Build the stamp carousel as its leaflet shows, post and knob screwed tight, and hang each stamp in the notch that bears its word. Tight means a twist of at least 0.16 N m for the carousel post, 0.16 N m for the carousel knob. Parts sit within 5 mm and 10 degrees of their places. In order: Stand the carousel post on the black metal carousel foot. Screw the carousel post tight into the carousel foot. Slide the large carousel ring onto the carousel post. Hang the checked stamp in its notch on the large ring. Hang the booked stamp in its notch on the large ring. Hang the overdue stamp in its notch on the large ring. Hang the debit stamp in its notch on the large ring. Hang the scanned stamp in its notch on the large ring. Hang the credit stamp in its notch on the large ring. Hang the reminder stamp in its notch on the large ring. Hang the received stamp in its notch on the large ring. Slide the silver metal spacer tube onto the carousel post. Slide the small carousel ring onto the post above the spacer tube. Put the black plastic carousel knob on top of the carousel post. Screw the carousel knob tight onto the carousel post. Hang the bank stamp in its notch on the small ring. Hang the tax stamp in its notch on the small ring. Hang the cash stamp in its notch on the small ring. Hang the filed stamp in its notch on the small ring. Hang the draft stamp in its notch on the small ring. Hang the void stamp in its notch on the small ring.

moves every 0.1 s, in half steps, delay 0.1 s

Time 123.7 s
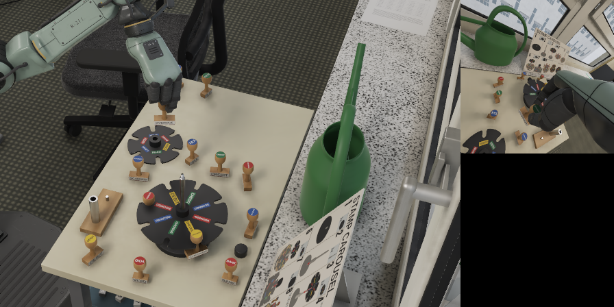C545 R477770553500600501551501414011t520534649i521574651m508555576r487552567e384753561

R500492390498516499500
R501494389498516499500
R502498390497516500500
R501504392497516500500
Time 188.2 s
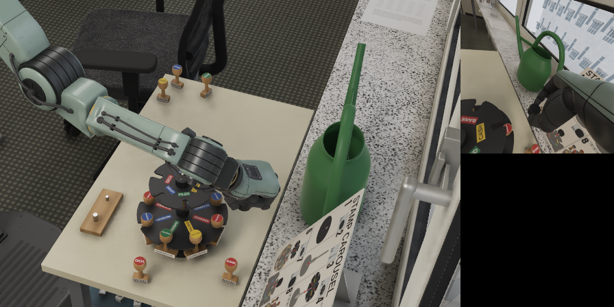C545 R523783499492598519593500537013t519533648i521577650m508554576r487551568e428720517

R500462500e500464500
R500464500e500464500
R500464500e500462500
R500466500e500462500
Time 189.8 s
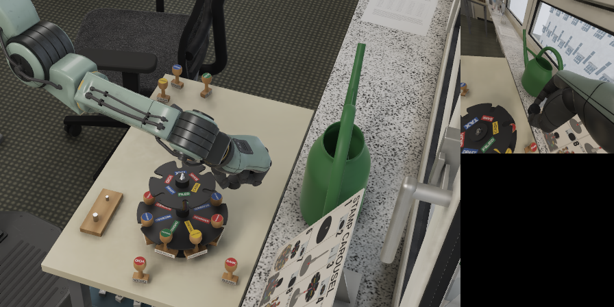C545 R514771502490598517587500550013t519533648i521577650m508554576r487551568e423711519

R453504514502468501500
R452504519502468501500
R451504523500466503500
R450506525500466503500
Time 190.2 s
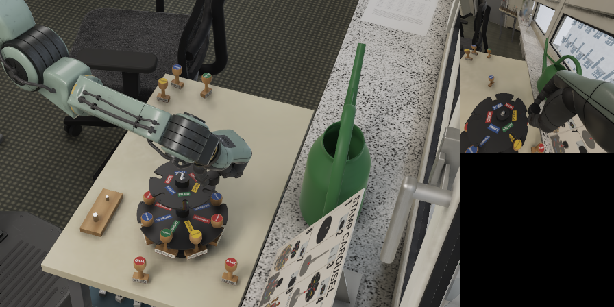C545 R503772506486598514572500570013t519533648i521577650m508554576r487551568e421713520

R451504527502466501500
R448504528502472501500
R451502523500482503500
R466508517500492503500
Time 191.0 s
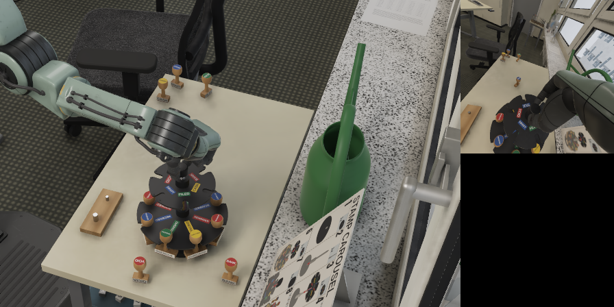C545 R490774512483598511555500583013t519533648i521577650m508554576r487551568e415719524

hold
hold
hold
hold
R503502502
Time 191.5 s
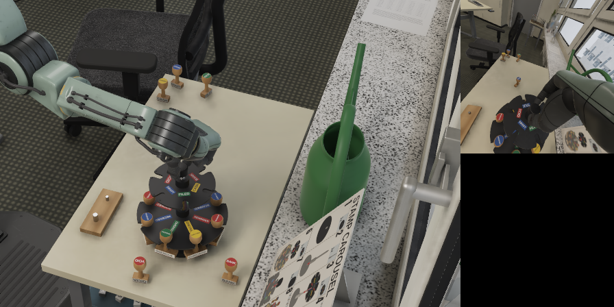C545 R489774512483598511555500583013t519533648i521577650m508554576r487551568e415719524

R505504504
R503508502
R502512501
R500514500
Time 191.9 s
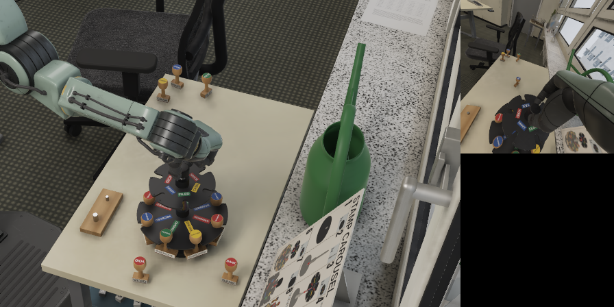C545 R490776513482598511555501583013t519533648i521577650m508554576r487551568e415719524

R500512500
hold
hold
hold
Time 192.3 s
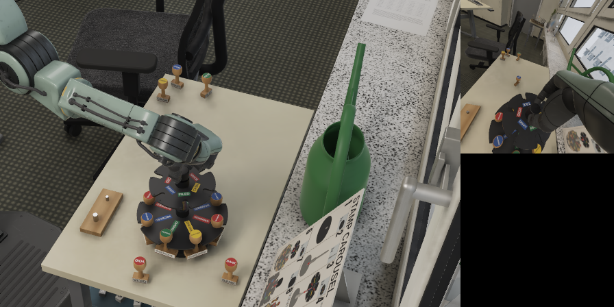C545 R490777513483598511556500583013t520533648i521577650m508554576r487551568e415719524

hold
hold
R500504500500508500500
R500504500500518500500
R498504499501534498500
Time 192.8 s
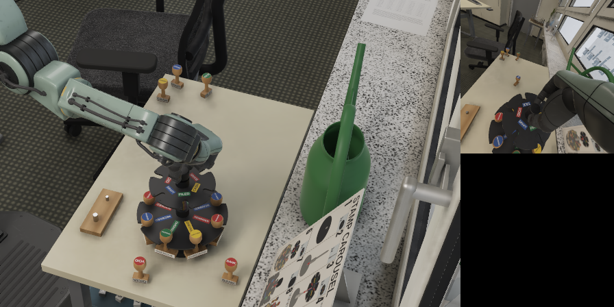C545 R490777512483598512559501581013t520533648i521577650m508554576r487551568e413720525

R498504499501548498500
R497504500500556500500
R497504500500558500500
R497504500501558498500
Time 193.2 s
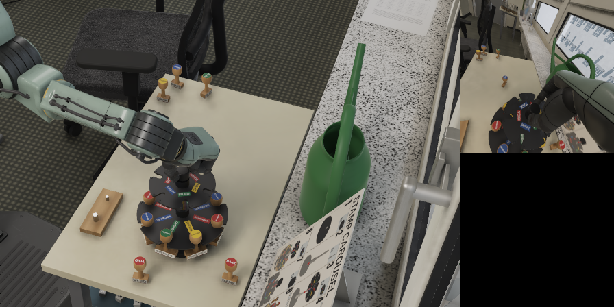C545 R490777512489598517584500554013t519533648i521577650m508554576r487551568e402728531

R497504500501558498500
R497504500500558500500
R496504502500558500500
R496504502500558500500
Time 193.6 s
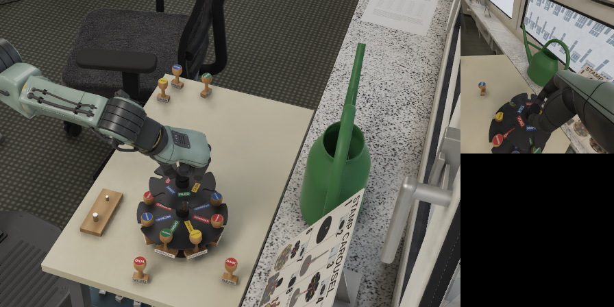C545 R490777512497598521599500513013t519532648i521576650m508554576r487551568e390734540

R496504502498558499500
R496504502498558499500
R498504503500558500500
R498504503500556500500
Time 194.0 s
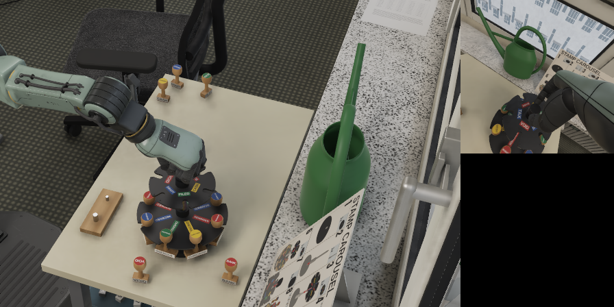C545 R489777512506598520595500469013t518533648i521577650m508554576r487551568e381737548

R498504503498554499500t503508499
R498504503498552499500
R499504504500552500500
R499504504500552500500
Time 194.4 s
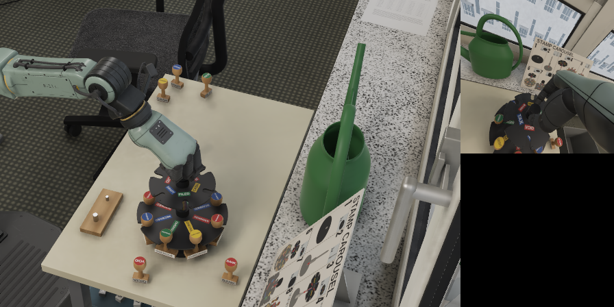C545 R489777512514598516575500434013t518533648i521577650m508554576r487551568e377738552

R499504504499552502500t503509498
R499504504499554502500
R499504504500558500500
R499504504500558500500
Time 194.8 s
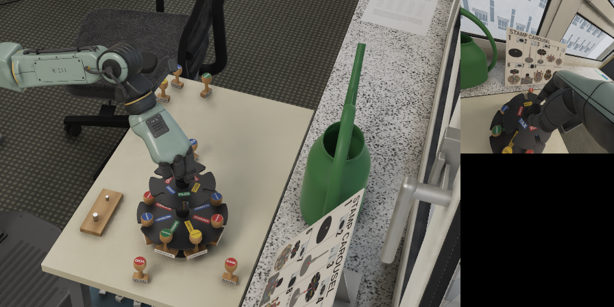C545 R489777512519598509542500409013t519533648i521577650m508554576r487551568e380738553

R502504504499558502500
R502504504499558502500
R502504504502558501500
R502504504502558501500
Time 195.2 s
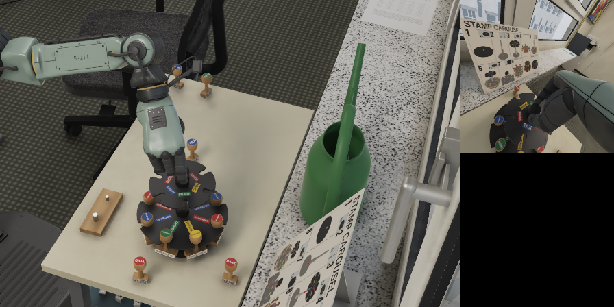C545 R489777512522598499498500400013t519533648i521577650m508554576r487551568e390736554

R502504504500558503500
R503504502500558503500
R503504502500554503500
R503504502502540501500
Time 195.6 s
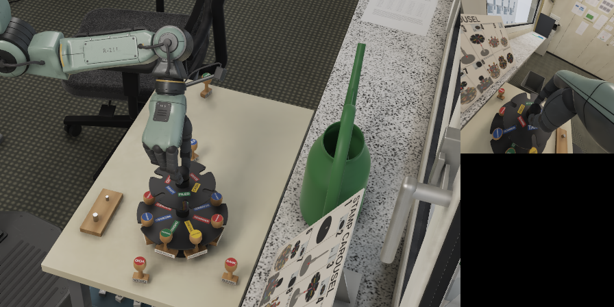C545 R489778513519598490456500410013t519533648i521577650m508554576r487551568e404731554

R502504501500526500500
hold
R503502500502504501500
hold
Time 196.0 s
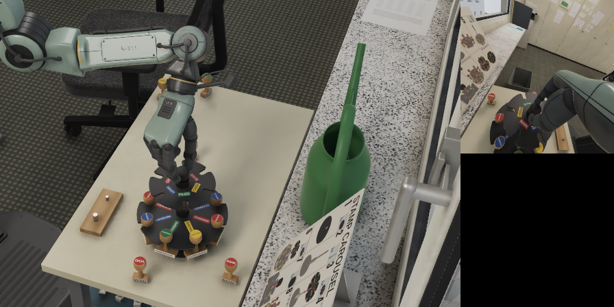C545 R489778513517598487442500419013t519534648i520577650m508554576r487551568e408729554

R501504498
R501500498t504508499
hold
hold
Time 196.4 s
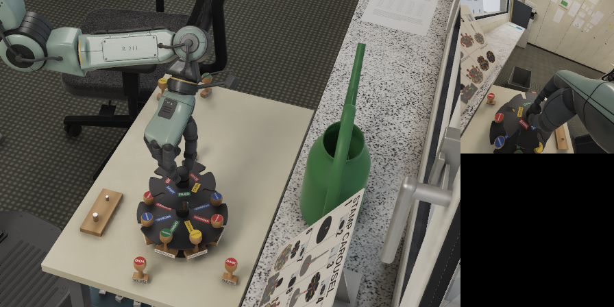C545 R489777513517598488442500419013t519533648i520577650m508554576r487551568e408729554

hold
R503504500t502507498i501492498
R503504500500498500500t501503499i500497499
R501504498500490500500t500499500i500501500
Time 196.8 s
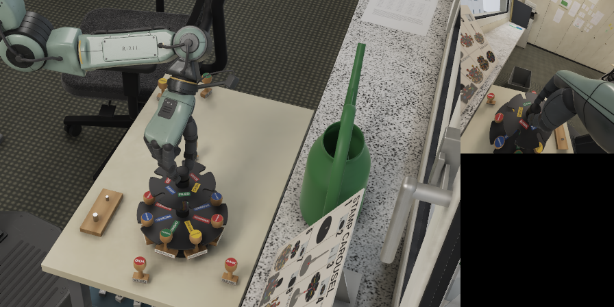C545 R489777513517598488442500419013t520533648i520578650m508554576r487551568e408729554

R501504498500480500500
R498502499500464500500t500499500
R498502499500450500500t500499500i500501500
R497500498500444500500t500497500i500502500
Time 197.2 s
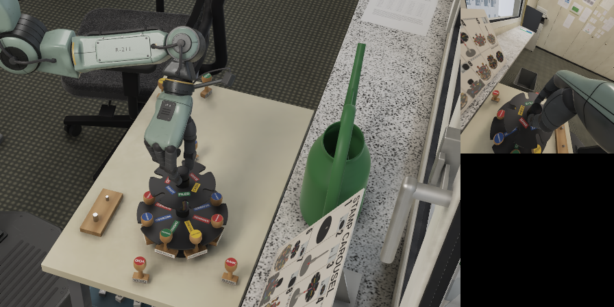C545 R489778513519598492461500408015t520532649i520579650m508554576r487551568e400733554

R498500496501442498500t500497500i499503500
R500500497501440498500t500498500i499503500m500499505r500498505
R500500497500440497500m500500507r500499506
R500500497500442497500r500499506
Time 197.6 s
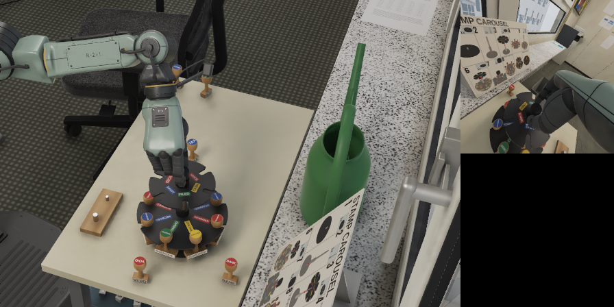C545 R489778513520598502505501400019t519529649i520583650m508553579r487550570e386737554

R500500497498442499500m500500503r500499506
R500498497498442499500m500500503r500499506
R500500497501442498500r500499504
R500500497501444498500m500500503
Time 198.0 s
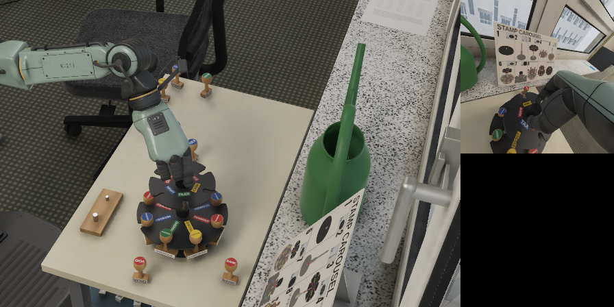C545 R489778512517598510548500412020t519529648i520583650m508553584r487549578e379738553

R500500497501446498500m500500503r500500501
R501500498501448498500
R504500498501448498500m499500502
R504500498501448498500m499500502
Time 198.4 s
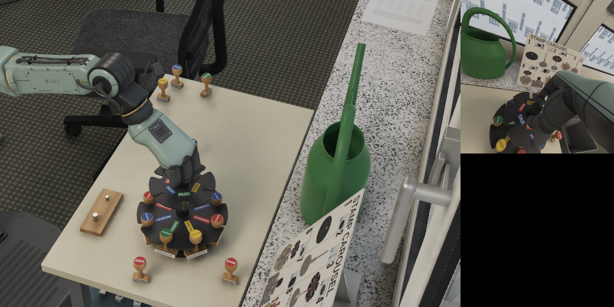C545 R489778512512598516580501440020t519529648i520583650m508553587r487549580e378738550

R501500498500446500500m500500502
R501500498500444500500
R501500498500442500500m500500501
R501498498502442501500
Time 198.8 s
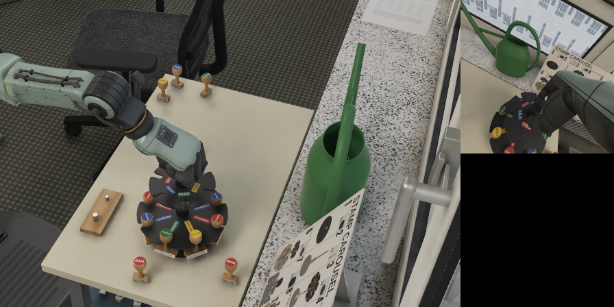C545 R489778512504598520598500479020t519529648i520583650m508553589r487549580e384736545

R503498500502442501500
R503500500502440501500
R503500500502440501500
R503500500500440500500
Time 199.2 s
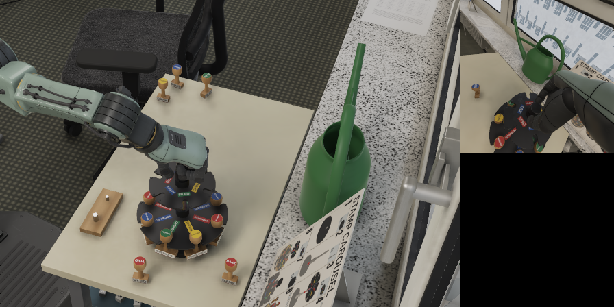C545 R489778512495598520597500524020t519529648i520583650m508552590r487549580e395732535

R503500500500440500500
R503500502502442501500
R503498502502442501500
R502498501499442502500
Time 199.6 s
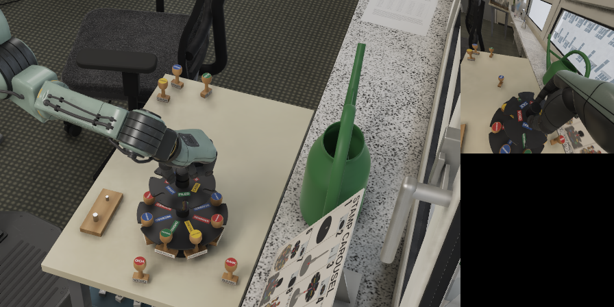C545 R490778512487598515576500565020t519529648i520583650m508552590r487549580e408724527

R502498501499446502500
R502500501502460501500
R500500503502474501500
R499498502500488500500
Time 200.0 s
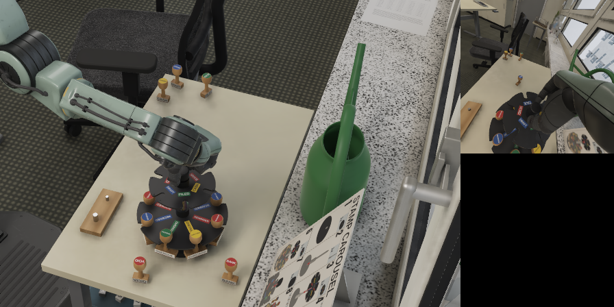C545 R490778512482598510548500588020t519529648i520583650m508552590r487549580e418717523

R500498500
hold
hold
Rt500501500i501496499
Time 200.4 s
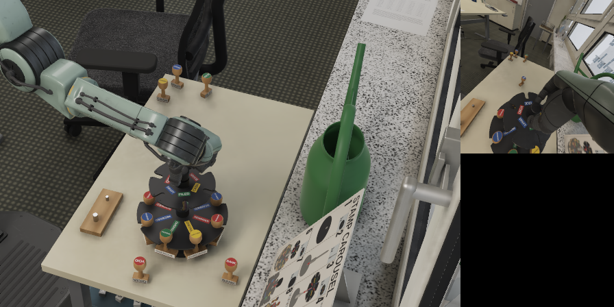C545 R490778512482598509545500589020t519529648i520583650m508552590r487549580e418716523

Rt500505500i501493500
hold
Rt500504500i500499500
R498498499499500502500t500500499i500497499
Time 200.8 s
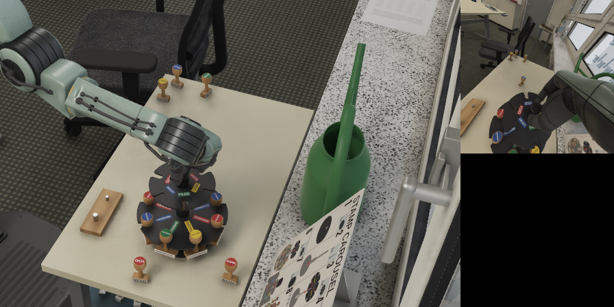C545 R490778512482598509545500589014t519533649i521579651m508553590r487549580e418716523

Rt501504499i501493498m500500499r500500499
R500500500500508500500t501507498i502489497m500499496r500500496
R498500499500520500500i502489498
R497498498500536500500t501508499i501490498m500500496r500500496
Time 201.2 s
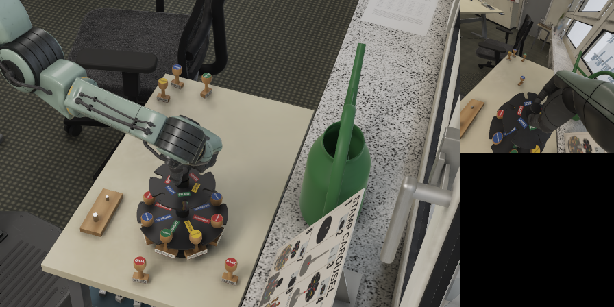C545 R490778512482598510552501586012t519533648i521578650m508552587r487549576e416718524

R497498498500550500500t501507499m500500496r500500497
R497498498500558500500m500500496r500500497
R497500498501560498500m500500496r500501497
R497500498501560498500
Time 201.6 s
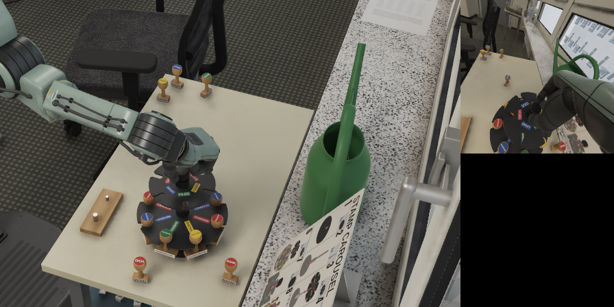C545 R490778512487598517582501557012t519533648i521578650m508552582r487549572e404727529

R497500498500560500500t502507498m500500496r500501497
R496500499498560499500
R496500499498560499500m500500497r500501497
R496498499500560500500m500501498
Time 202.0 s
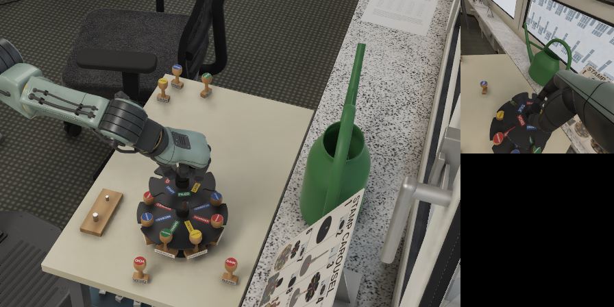C545 R489778512496598521599501514012t519533648i521578650m508552578r487550569e391734538

R497498500500560500500
R497500500498560499500
R496500502498558499500
R496498502498558499500
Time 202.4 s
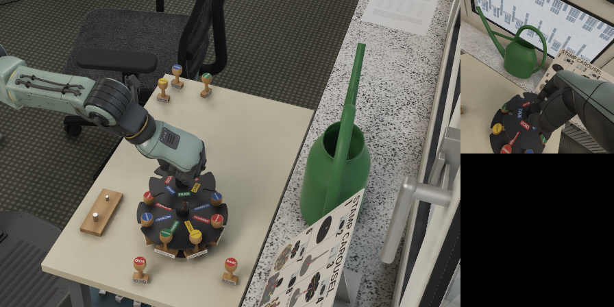C545 R489778512506598521595501469013t519533648i521577650m508553576r487551568e382737547

R497498500498556499500
R496498502500554500500
R498498503500552500500
R499500502497552500500
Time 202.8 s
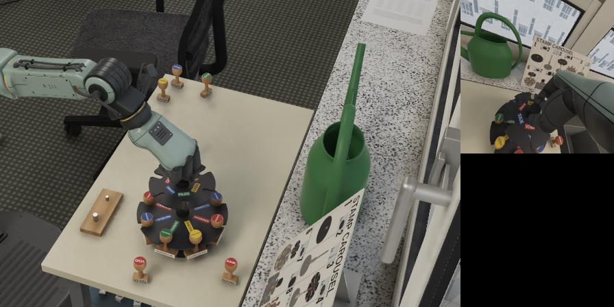C545 R489778512514598517574501433013t519533648i521577650m508553576r487551568e377738552

R498498503499552502500
R499498504500554500500t503508499m500501499r500501499
R500500503500556500500
R500498503499558502500
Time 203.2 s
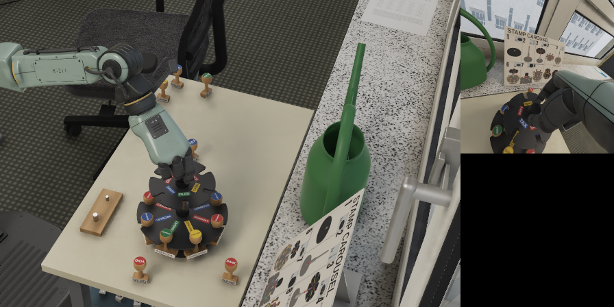C545 R489778512520598509540501408014t519533648i521577650m508554576r487552567e379738553

R499500504499560502500
R502500504499560502500
R502500504500558503500
R502500504502558501500
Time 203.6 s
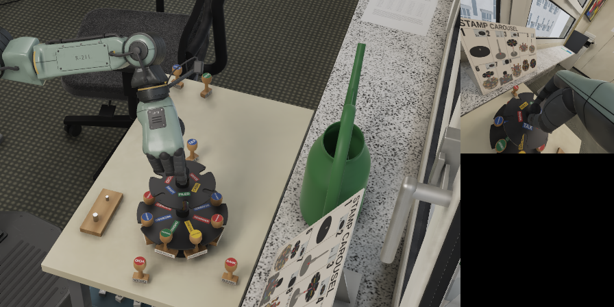C545 R489778512522598499494500400014t519533648i521577650m508554575r487552567e389736554

R502500504502560501500
R503500502500558503500
R503498502500554503500
R503498502500542503500
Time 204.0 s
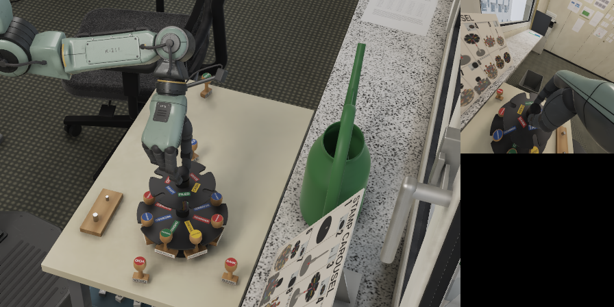C545 R489778513520598490452500412014t519533648i521577650m508554575r487552567e403731554

R503500500502526501500
R503498500502512501500
R500498500
hold
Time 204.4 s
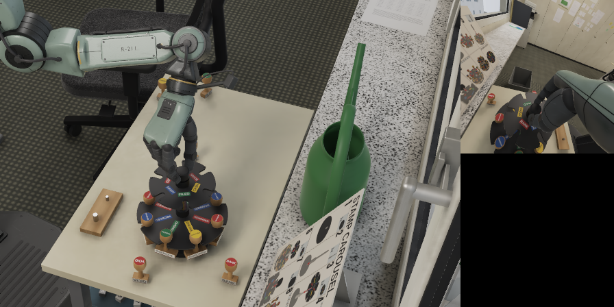C545 R489778513518598488442500419014t519533649i521577650m508554575r487552567e408729554

hold
Rt502506499i501494499
R500500500502498501500t501502500i500498500
R500500500500490500500t500499500i500501500
R501500498500480500500
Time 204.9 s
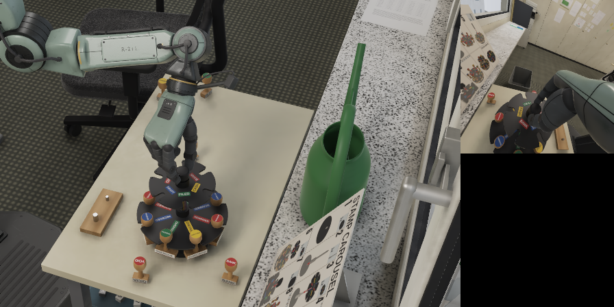C545 R489778513518598489445500417015t519532649i520578651m508554575r487552567e407730554

R498500499500466500500t500499500
R498500499500452500500t500499500i500501500
R497500498500444500500t500497500i499503500
R498500496500440500500t500497500
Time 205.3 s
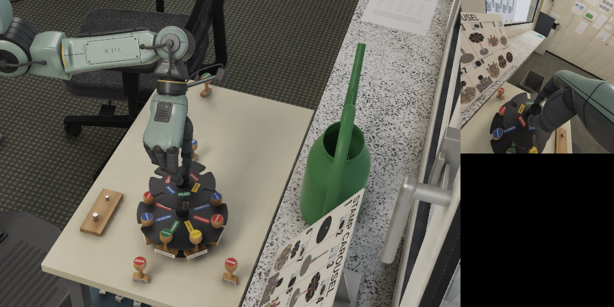C545 R489778512520598496476500403018t519530649i520580651m508554575r487552567e396734554

R500500497498440499500t500498500i499503500m500499505r500498504
R500500497500442497500t501500500m500499507r500499506
R498500499501440498500i500501499m500500506r500499506
R500500497500440500500t500501500m500497506r500499507
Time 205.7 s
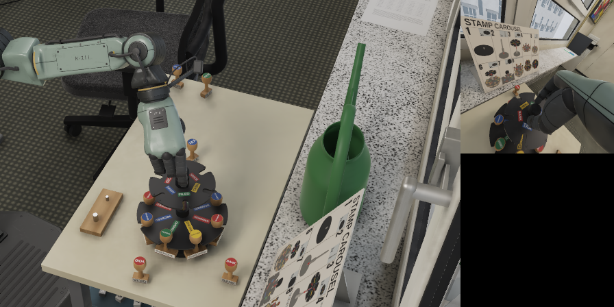C545 R489778512519598505522501402020t520529649i520583650m508553582r487550573e384737553

R500502497500442497500m500498505r500499506
R501502498500444497500m500499504r500499505
R501500498501446498500m500500503
R501500498501448498500i500499500m500501502r500499501
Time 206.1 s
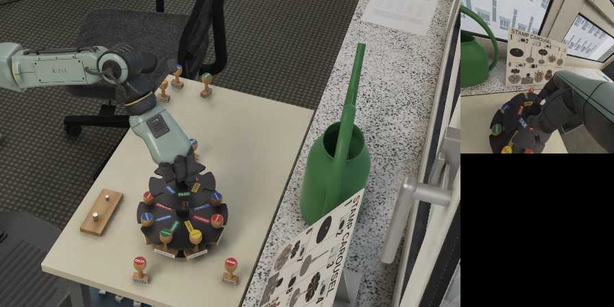C545 R489778512516598513562501421018t519530649i520583650m508551587r487549579e378738553

R502500497501448498500m500501502
R501500498500448500500
R501500498500446500500m500501502
R501500498500446500500
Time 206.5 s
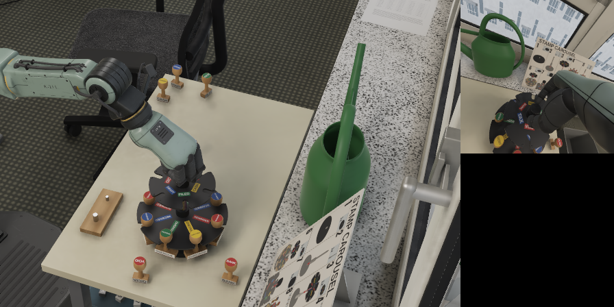C545 R489778512509598518588500453019t519530649i520583650m508552589r487548580e379738550

R502500497501444498500
R502500497503442500500
R503500500502442501500
R503500500500440500500
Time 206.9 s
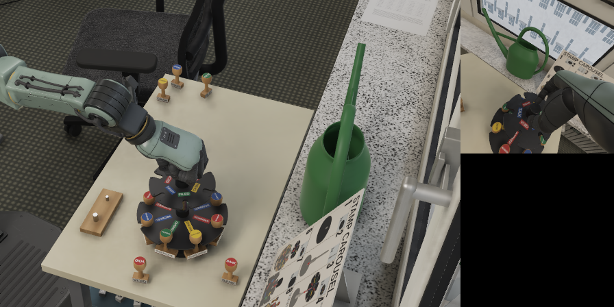C545 R489778512501598520600500495019t519530649i520583650m508552590r487548580e387736543

R503500500502440501500
R503500500502442501500
R502500501502442501500
R502500501499440502500
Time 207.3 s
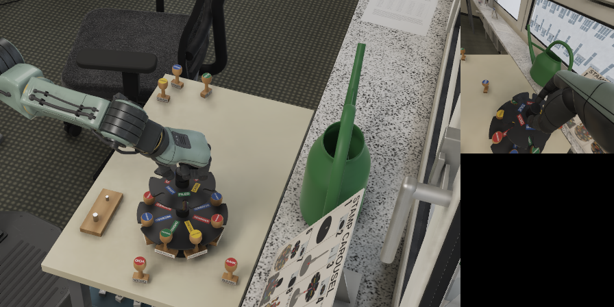C545 R489778512492598519592500540019t519530649i520583650m508552590r487548580e398730533

R502498501499440502500
R503498502502442501500
R503500502502442501500
R502500501499446502500
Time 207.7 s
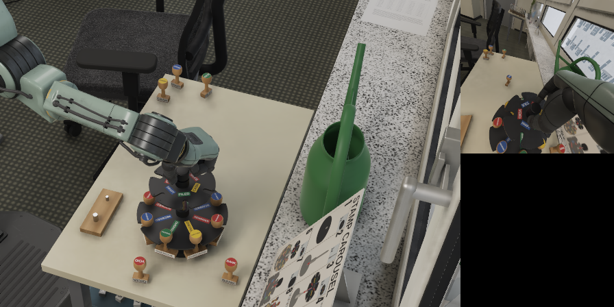C545 R490778512484598513564500577019t519530649i520583650m508552590r487548580e411722525

R502498501499460502500
R502498501502474501500
R499498502500488500500
hold
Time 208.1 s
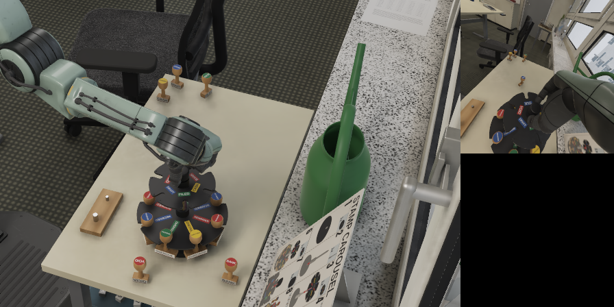C545 R490778512482598509545500589019t519530649i520583650m508552590r487548580e418717523

R500500500500500500500
hold
hold
Rt500502500
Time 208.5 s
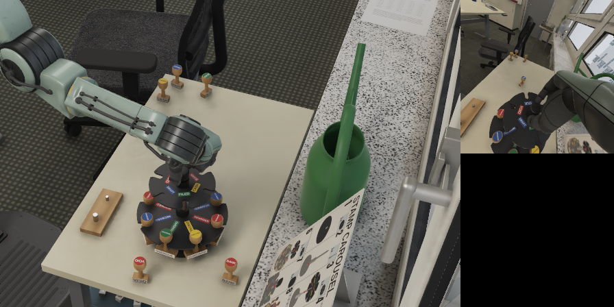C545 R490778512482598509545500589019t519530649i520583650m508552590r487548580e418716523

Rt500505500i500496500
R497502500
Rt500505500i500496500
R500500500502502501500t500501500i500499500
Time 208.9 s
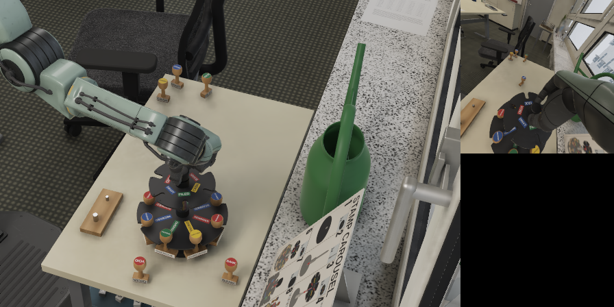C545 R489778512482598509545500589013t519534649i520580650m508552590r487548580e418717523

Rt501504499i501496499m500500498r500500499
R500502500500510500500t501508498i501492498m500499496r500500496
R500502500500520500500
R498500499500536500500t501509498i501492498m500500496r500500496
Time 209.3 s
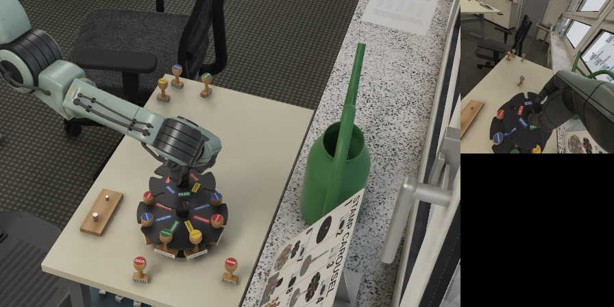C545 R490778512482598511553500585012t519534649i520579650m508552587r487548576e416718523

R497500498500550500500m500500496r500500497
R497500498500556500500m500500496r500500497
R498500499500560500500m500500496r500501497
R498500499500560500500
